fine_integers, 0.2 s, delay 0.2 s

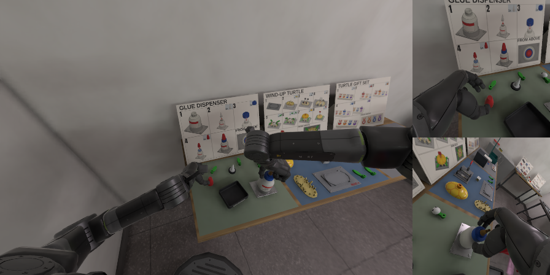R 455 -153 99, 0 1 -100, 31 -95 -1, 43, tips 15 18 124, 24 76 125, 6 76 125, -10 40 66, -21 39 59. L 415 100 65, 29 -50 -81, -86 -51 0, 39, tips 15 -20 124, 24 -74 126, 6 -73 125, -10 -41 66, -22 -39 60. Base. Camera 108 19 581, 72 17 -68, 22 -98 -1
45455,-15302,9948,-30958,-4989,-68,4305,1480,1796,12443,2414,7601,12515,581,7601,12536,-966,4035,6617,-2104,3931,5925,41506,9993,6513,23760,-13539,7573,3855,1533,-1979,12437,2404,-7355,12554,583,-7313,12521,-959,-4051,6602,-2163,-3882,5984,0,0,0

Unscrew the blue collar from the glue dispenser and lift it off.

45481,-15228,10030,-29807,9895,-40,4315,1494,1813,12435,2412,7606,12513,580,7607,12533,-969,4049,6571,-2170,3936,5919,41492,10063,6460,23752,-13536,7571,3900,1539,-1983,12436,2401,-7362,12552,589,-7395,12519,-960,-4056,6614,-2148,-3881,5989,2,7,3
